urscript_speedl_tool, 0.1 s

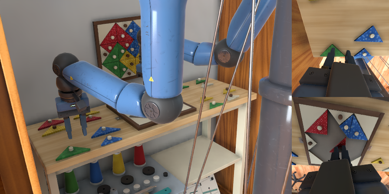R -8 420 1116, 0 100 0, 63 -1 77, 12. L -244 435 823, -2 100 7, 94 0 35, 36. Base. Camera 490, -2 37 93, 100 6 0

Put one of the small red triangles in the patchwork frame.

speedl(in_tool([0.034, -0.178, 0.012, 0.03, -0.02, 1.87]), a=5) # right
rq_move(255) # right
speedl(in_tool([-0.063, -0.084, 0.038, 0.07, -0.02, -0.37]), a=5) # left
rq_move(159) # left
set_base([0.000, 0.000, 0.00])
